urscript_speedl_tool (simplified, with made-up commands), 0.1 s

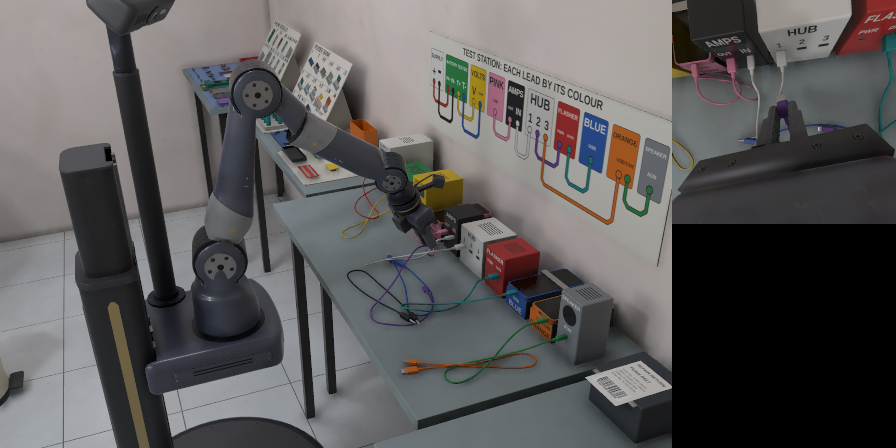R 181 754 1407, 40 88 24, 50 0 -87, 15. Base. Camera 1638, -2 45 89, 100 4 0

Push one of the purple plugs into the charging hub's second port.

speedl(in_tool([0.090, 0.092, 0.100, -0.22, 0.05, 0.41]), a=5)
rq_move(254)
set_base([0.000, 0.000, 0.00])
